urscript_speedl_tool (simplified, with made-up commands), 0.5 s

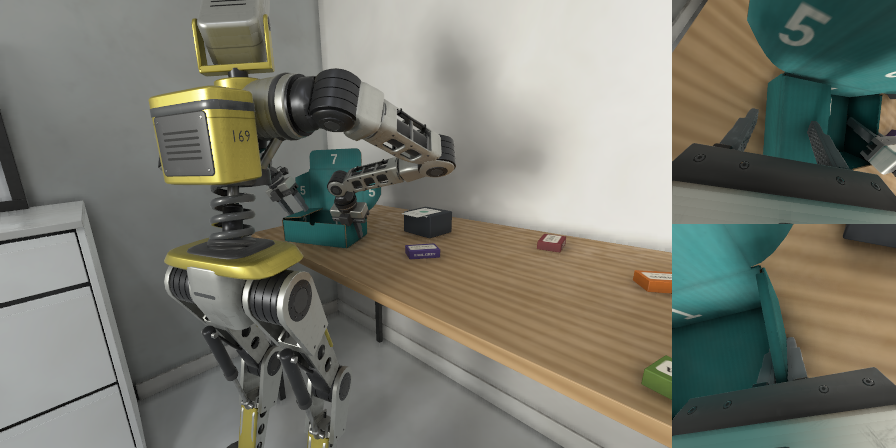R 52 303 1019, 24 87 42, 88 0 -48, 10. L -155 235 1137, 49 86 16, 76 -32 -57, 70. Base. Camera 326, -2 25 97, 100 6 0

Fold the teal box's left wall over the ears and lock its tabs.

right: speedl(in_tool([0.000, 0.000, 0.000, 0.00, 0.00, 0.00]), a=5)
right: rq_move(235)
left: speedl(in_tool([-0.034, 0.008, 0.068, 0.45, 0.20, 0.04]), a=5)
left: rq_move(172)
set_base([0.000, 0.000, 0.000])
